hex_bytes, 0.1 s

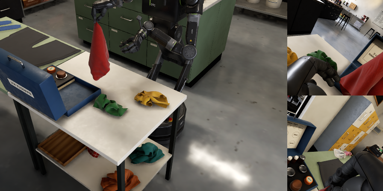R -239 641 1481, -34 94 1, -94 -34 2, 0, tips 18 44 124, 25 50 126, 6 42 123, -10 43 56, -22 42 51. L -102 839 1548, -89 39 -24, -26 0 97, 40, tips 15 -19 124, 23 -74 126, 6 -74 125, -10 -40 66, -21 -39 60. Base. Camera 1044, 2 61 79, 100 -3 0

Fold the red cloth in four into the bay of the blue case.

800800800800800800FFF80080080080080080080080080080080080080080080080C83180883F7D37EC94D800800800800800800800800800800800800800800800800800800
